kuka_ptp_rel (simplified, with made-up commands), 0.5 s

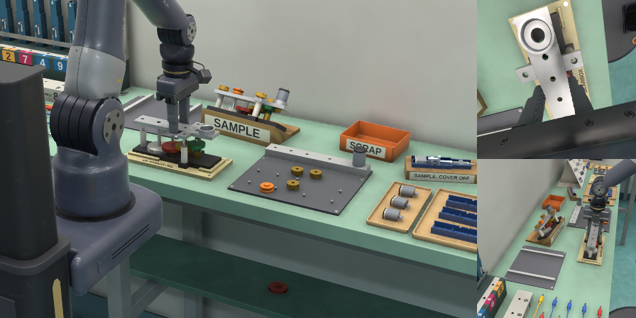R joints 1 21 113 0 46 89, 386 -5 88, 0 0 -100, -100 0 0, 36. Torso joints 561. Base. Camera -1055 -851 782, 82 39 -42, 44 -90 1

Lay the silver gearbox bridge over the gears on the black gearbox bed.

PTP_REL {A1 -0.05, A2 1.54, A3 0.45, A4 -0.01, A5 -2.00, A6 0.06}
GRIP(0.2)
